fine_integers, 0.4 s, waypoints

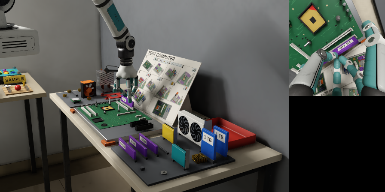R 664 138 81, 3 2 -100, 99 -16 3, 6, tips 0 -9 144, 89 -28 145, 7 10 147, -7 10 146, -89 -29 145. Base. Camera -219 -1173 555, 58 76 -29, 80 -60 0
66400,13828,8080,23900,20306,523,628,0,-888,14396,8909,-2849,14492,716,1005,14664,-670,1019,14628,-8907,-2852,14491,0,0,0

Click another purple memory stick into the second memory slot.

63265,7112,13455,23899,20299,538,2278,0,-1857,14555,10650,-3489,13500,1134,1580,14678,-1087,1542,14643,-10644,-3491,13501,-17,12,0
